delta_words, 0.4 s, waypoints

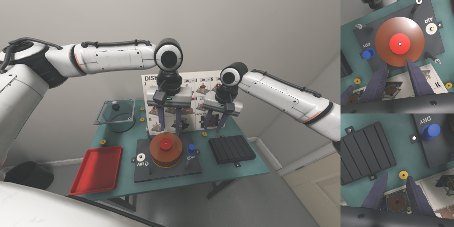R 194 419 328, 0 100 -1, -93 1 38, 42. L -1 349 273, 1 100 -5, -100 1 9, 44. Base. Head 15 45. Camera 1366, 0 71 71, 100 0 0

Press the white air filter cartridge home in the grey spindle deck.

R left 14 down 46 away 16 ccw 10 L left 54 up 4 away 16 tipnear 2 ccw 22 B500500500
